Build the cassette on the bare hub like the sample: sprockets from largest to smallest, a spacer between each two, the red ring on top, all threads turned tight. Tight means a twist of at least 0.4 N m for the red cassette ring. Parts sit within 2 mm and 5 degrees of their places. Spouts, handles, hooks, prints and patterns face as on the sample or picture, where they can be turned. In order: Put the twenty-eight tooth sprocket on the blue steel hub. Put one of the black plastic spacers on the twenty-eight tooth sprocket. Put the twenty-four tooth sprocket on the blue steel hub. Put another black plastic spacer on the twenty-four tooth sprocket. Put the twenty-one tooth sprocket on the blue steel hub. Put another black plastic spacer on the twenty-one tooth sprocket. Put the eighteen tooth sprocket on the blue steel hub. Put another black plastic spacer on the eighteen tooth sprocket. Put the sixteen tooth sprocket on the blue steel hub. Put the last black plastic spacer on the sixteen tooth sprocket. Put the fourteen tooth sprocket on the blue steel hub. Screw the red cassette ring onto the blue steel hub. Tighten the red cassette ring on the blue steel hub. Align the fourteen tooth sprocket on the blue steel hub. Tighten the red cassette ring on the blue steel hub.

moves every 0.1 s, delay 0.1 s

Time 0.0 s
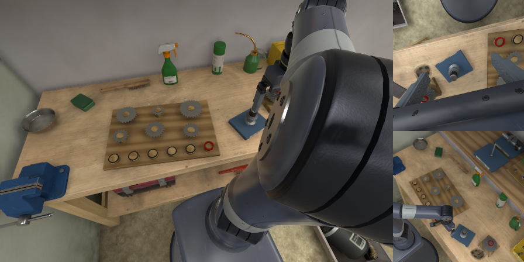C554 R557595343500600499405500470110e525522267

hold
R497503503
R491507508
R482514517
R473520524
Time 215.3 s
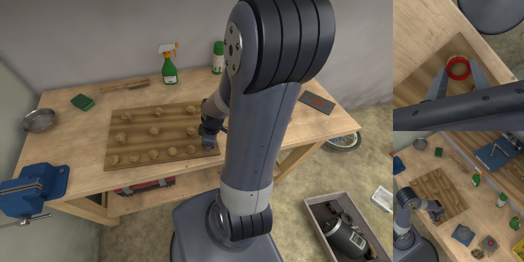C554 R514658345501600503477503403040e523526303

hold
R501498501505500498500
hold
R501498501506500499500
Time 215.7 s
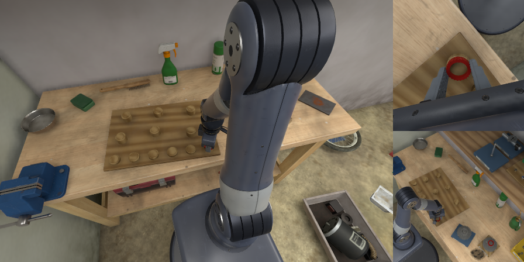C554 R514658345501600504477504403040e522526303

hold
hold
hold
R501498501506500499500
hold
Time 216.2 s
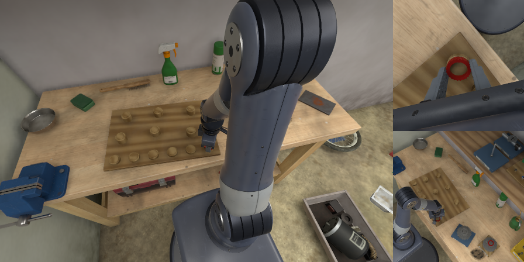C554 R514658345501600505477505403040e523526302

hold
R501498501505499499500
hold
R501498501505500498500
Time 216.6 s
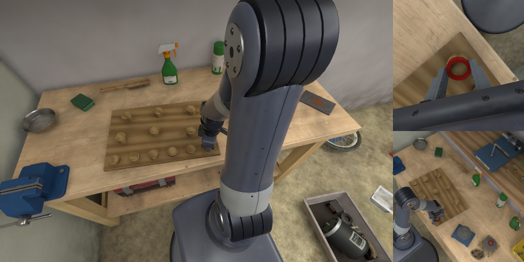C554 R514658345501600507477508403040e523525301

R500498501504500499500
hold
R501497501
R501496500
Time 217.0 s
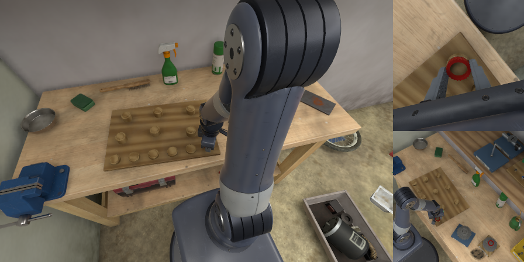C554 R514658346502599510478510403040e522525300

hold
hold
hold
R500499500
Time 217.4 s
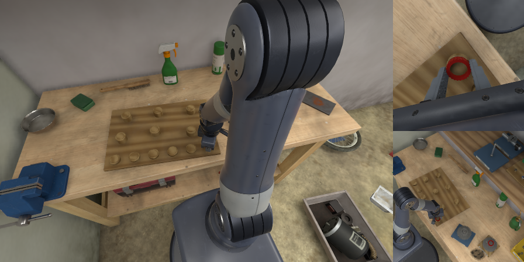C555 R512658343503599511478511403040e521526297

R500500499
R501501500500500500500
R501501500
R500500500501500500500
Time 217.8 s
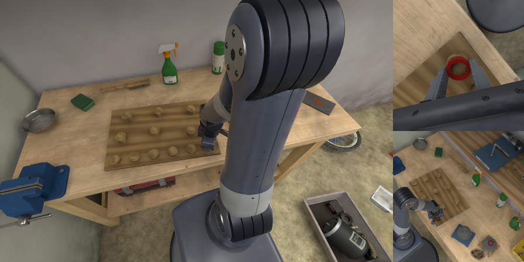C554 R514657346503599512478512403040e523525300

hold
R501500499501500499500
R501500500
R500499500501500500500
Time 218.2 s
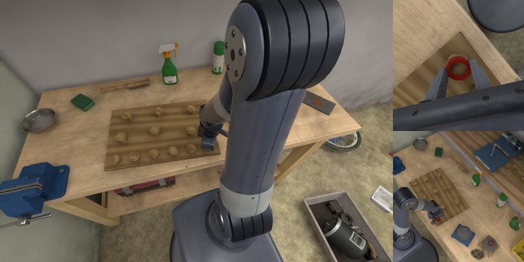C554 R515658346503599513478513403040e522525299

hold
R501500499501500500500
R501500500
R500498500
